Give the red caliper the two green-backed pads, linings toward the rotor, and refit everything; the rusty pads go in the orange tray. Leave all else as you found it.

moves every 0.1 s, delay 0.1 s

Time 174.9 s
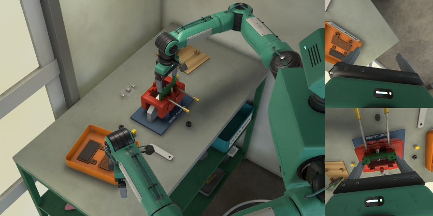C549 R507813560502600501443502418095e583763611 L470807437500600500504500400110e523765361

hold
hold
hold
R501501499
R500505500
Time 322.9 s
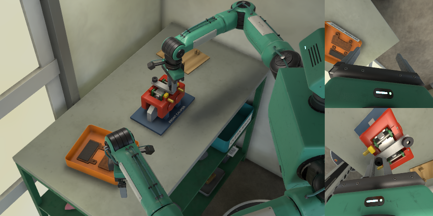C549 R513815556500600501465499594023e586762612 L470807437500600500504500400110e523764361

R501499498499555501500
R501499499499556501500
R501499499499556501500
R501499499499556501500
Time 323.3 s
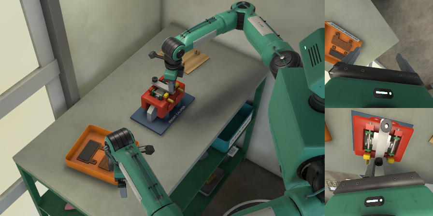C549 R513815556500600501535499594023e586762612 L470807437500600500504500400110e523764361

R501499499499555501500
R501499499499555501500
R501499499499555501500
R501499499500556501500e497499499
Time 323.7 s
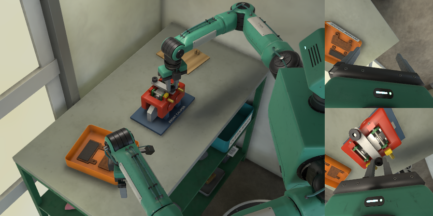C549 R513815556501600501593499537023e586763612 L470807437500600500504500400110e523764361

R501499499500556501500
R501499499500556501500
R501499499500555502500
R502499499500555502500
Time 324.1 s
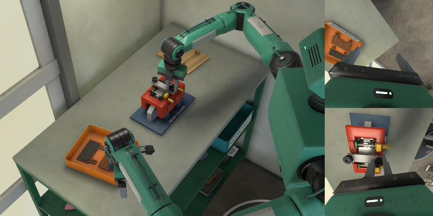C549 R513815556501600501584500446023e586763612 L470807437500600500504500400110e523764361

R502499499500555501500
R502499499500555501500
R502499499500555501500
R502499499500555500500e497500499
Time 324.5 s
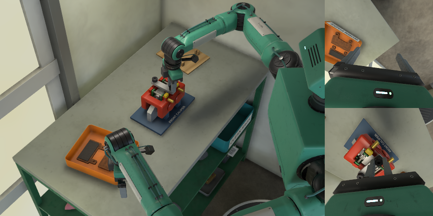C549 R513815556500600501517501401023e586764612 L470807437500600500504500400110e523764361

R502499498500556500500
R502499498500555500500
R502499498500555501500
R502499498500555501500
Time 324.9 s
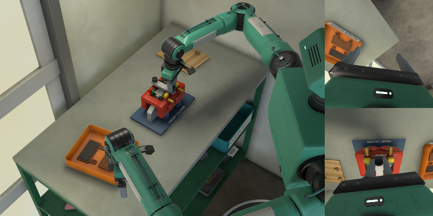C549 R513815556500600501447501415023e586763612 L470807437500600500504500400110e523764361

R502499498499555501500
R502499498499555501500
R502499498499555501500e499499500
R501499498499556501500
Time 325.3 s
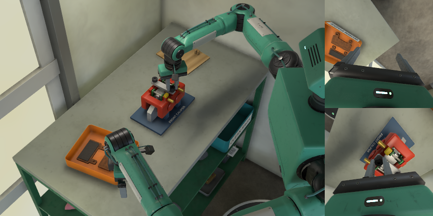C549 R513815556501600501400501493023e586764612 L470807437500600500504500400110e523764361

R501499498499556501500
R501499498500543501500
R501499498500520501500
hold
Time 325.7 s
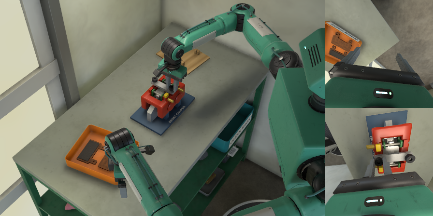C549 R513815556501600501417500556023e586764612 L470807437500600500504500400110e523764361

hold
R501499498500500501510
hold
hold
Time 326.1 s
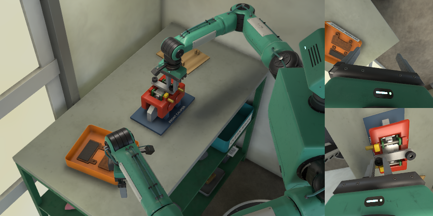C549 R513815556501600501420500560033e586764612 L470807437500600500504500400110e523764361

hold
R501499500500496501500
R501499500500476500500
R502498499501456500500
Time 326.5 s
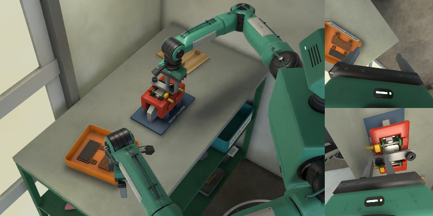C549 R513815556500600501416500554033e586764612 L470807437500600500504500400110e523764361

R501498499501447500500
R501499499501445500500
R501499499500444500500
R501499499500444499500e498498500
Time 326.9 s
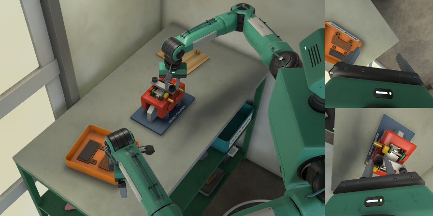C549 R513815556500600501403500478033e586764612 L470807437500600500504500400110e523764361

R501499500501445499500
R501498499501445500500
R501499498500445500500
R501499499500445500500
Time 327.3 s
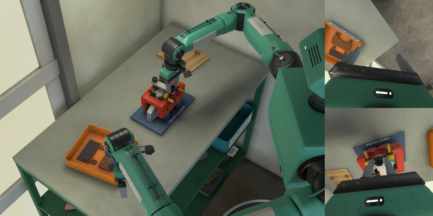C549 R513815556500600501451501413033e586763612 L470807437500600500504500400110e523764361

R501499499501445500500
R501498499501445500500
R501498499501444499500
R501499499501445499500
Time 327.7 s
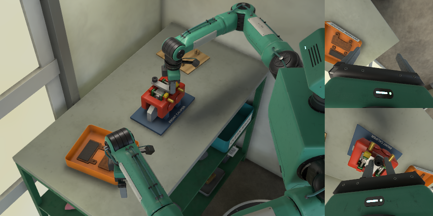C549 R513815556500600501522501402033e586763612 L470807437500600500504500400110e523764361

R501499499500445500500e497497499
R502499500500445500500
R502498500501445500500
R501499499501445500500
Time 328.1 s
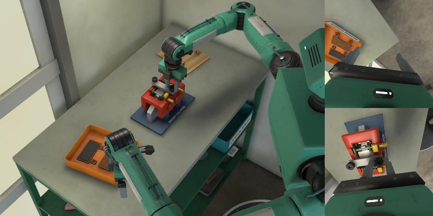C549 R513815556500600501592500460033e586762612 L470807437500600500504500400110e523764361

R500499498501444500500
R501499499500444499500
R501498499500445499500
R501498499501445500500
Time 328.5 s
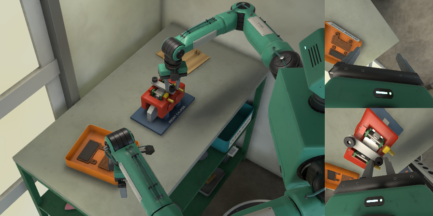C549 R513815556500600501595499532033e586763612 L470807437500600500504500400110e523764361

R501499499501445500500
R501499499500445500500
R501498499500445500500e499498500
R502498499500445500500
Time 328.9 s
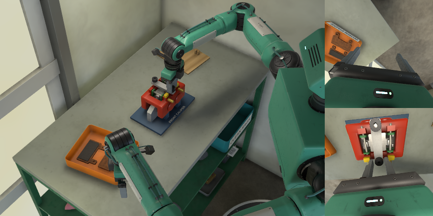C549 R513815556500600501540499592033e586763612 L470807437500600500504500400110e523764361

R501499499501445500500
R501499499501448500500
R501499499500467500500
hold
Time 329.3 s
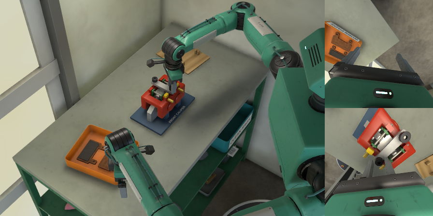C549 R513815556500600501461499592033e586762612 L470807437500600500504500400110e523764361

hold
R501499499500500500467
hold
hold
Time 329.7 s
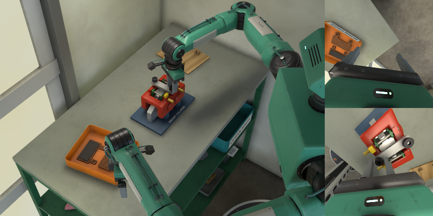C549 R513815556500600501451499587024e586762612 L470807437500600500504500400110e523764361

hold
R501499498500504500500
R501499499500524500500
R501499499500544500500
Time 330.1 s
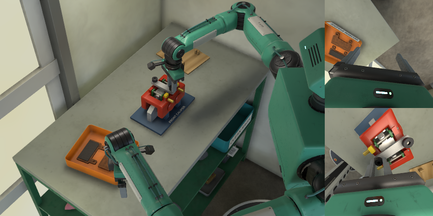C549 R513815556500600501458499591023e586762612 L470807437500600500504500400110e523764361

R501499499500553500500e498499500
R501499498499555501500
R501499498499556501500
R501499498499555501500
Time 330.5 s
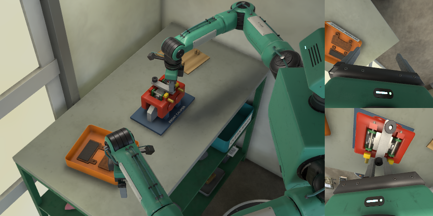C549 R513815556500600501525499597023e586762612 L470807437500600500504500400110e523764361

R501499498499555501500
R501499498499556501500
R501499498499555501500
R501499498499555502500
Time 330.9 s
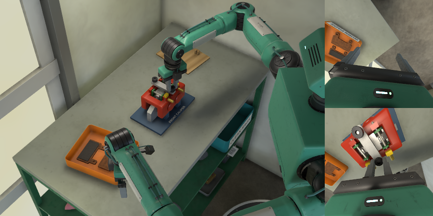C549 R513815556501600501589499546023e586763612 L470807437500600500504500400110e523764361

R501499499500555502500
R501499499500555501500e500498501
R501499499500555501500
R501499498500556502500
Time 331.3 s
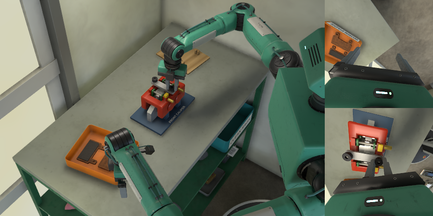C549 R513815556501600501590499456023e586763612 L470807437500600500504500400110e523764361

R501499498500556502500
R501499498500555502500
R501499499500555501500
R501499499500555501500
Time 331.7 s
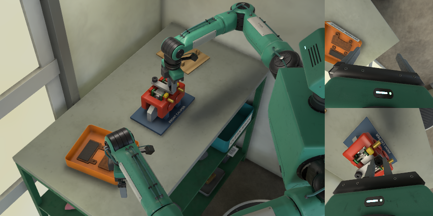C549 R513815556501600501527501404023e586763612 L470807437500600500504500400110e523764361

R501499499500555501500
R501499498500555501500
R501499498500556501500e497499499
R501499498500556501500
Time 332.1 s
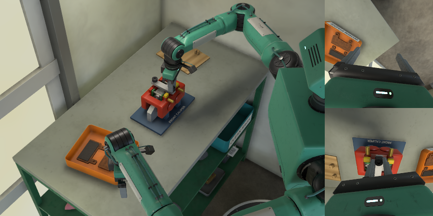C549 R513815556501600501456501410023e586764612 L470807437500600500504500400110e523764361

R501499498500555501500
R502499499500555501500
R502499499500556501500
R501499498500555501500
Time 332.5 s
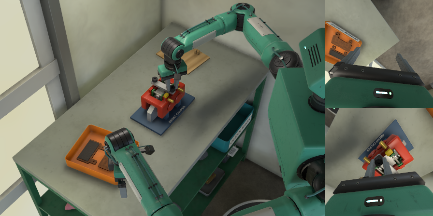C549 R513815556501600501404501473023e586764612 L470807437500600500504500400110e523764361

R501499498500555502500
R501499498500552501500
R501499499500534501500
hold
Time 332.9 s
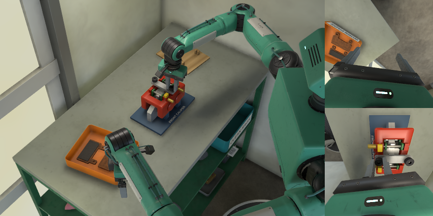C549 R512815556500600501416500555023e586765612 L470807437500600500504500400110e523764361

hold
hold
R502499499500502500510
hold
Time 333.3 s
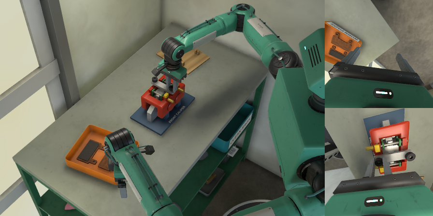C549 R512815556500600501419500559023e586765612 L470807437500600500504500400110e523764361

hold
hold
R501499500501487500500
R501499500501465500500e498497500
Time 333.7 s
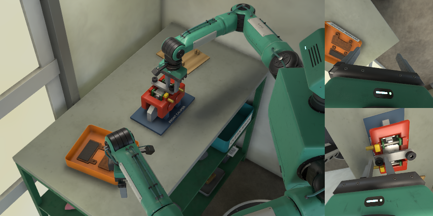C549 R513815556500600501416500554033e586765612 L470807437500600500504500400110e523764361

R501498499500450500500
R501498499500446500500
R501499499500445500500
R501499499501445500500
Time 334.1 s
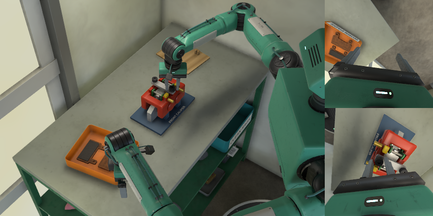C549 R513815556500600501401500488033e586763612 L470807437500600500504500400110e523764361

R501499499501444500500
R501498498501444499500
R501498499501445499500
R501499499500445500500
